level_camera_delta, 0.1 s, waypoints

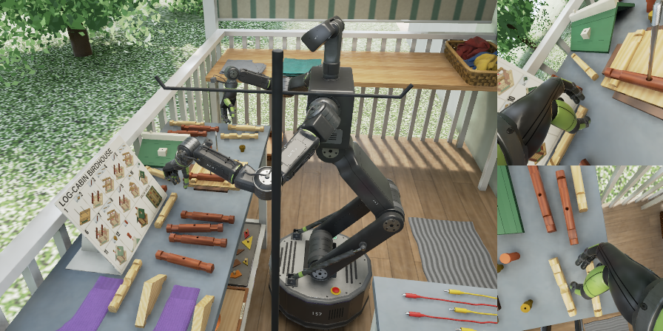R -116 863 1842, 25 69 -68, -50 70 52, 36, tips 15 21 124, 24 73 125, 6 72 125, -10 40 66, -22 39 60. L -284 868 1285, 1 100 0, 73 -1 -68, 36, tips 15 -21 124, 23 -73 125, 6 -72 126, -10 -40 66, -22 -39 59. Base. Camera 942, -1 53 85, 100 3 0

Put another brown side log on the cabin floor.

R477511476508509488501t500499500i500500500m500500500r500500499l501500500 L490501485500482500500t500501499i500500500m500500500r500500500l500500500 B500500500
